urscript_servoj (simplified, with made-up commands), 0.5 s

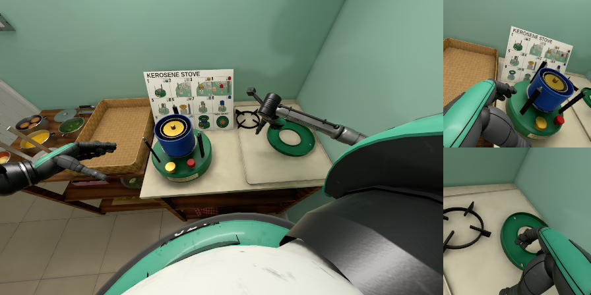R joints 19 58 -36 109 23 -92 112, 441 -374 126, 13 9 -99, 26 -96 -6, 82, tips 15 -2 124, 24 95 125, 7 95 125, -10 40 66, -21 40 59. L joints -5 28 17 115 79 -78 19, 401 218 242, -15 -79 -59, -99 11 10, 96, tips 15 12 123, 21 -106 124, 4 -106 125, -13 -107 122, -28 -104 102. Torso joints 380. Base. Head -20 54. Camera 77 -25 627, 54 -20 -82, -34 -94 1
right: servoj([0.3366, 1.0159, -0.6203, 1.9032, 0.3955, -1.6128, 1.9628])
right: rq_move(37)
right: set_thumb([0.015, -0.002, 0.124])
right: set_index([0.024, 0.095, 0.125])
right: set_middle([0.007, 0.095, 0.125])
right: set_ring([-0.010, 0.040, 0.066])
right: set_little([-0.021, 0.040, 0.059])
left: servoj([-0.0931, 0.4970, 0.2909, 2.0054, 1.3749, -1.3596, 0.3251])
left: rq_move(0)
left: set_thumb([0.015, 0.012, 0.123])
left: set_index([0.021, -0.106, 0.124])
left: set_middle([0.004, -0.106, 0.125])
left: set_ring([-0.013, -0.107, 0.122])
left: set_little([-0.028, -0.104, 0.102])
set_torso([0.380])
set_base([0.000, 0.000, 0.0000])
set_head([-0.3488, 0.9428])

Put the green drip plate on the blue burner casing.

right: servoj([0.3170, 0.9888, -0.6255, 1.6639, 0.3751, -1.6280, 1.9649])
right: rq_move(36)
right: set_ring([-0.010, 0.040, 0.065])
right: set_little([-0.022, 0.040, 0.058])
set_base([0.000, 0.000, 0.0003])
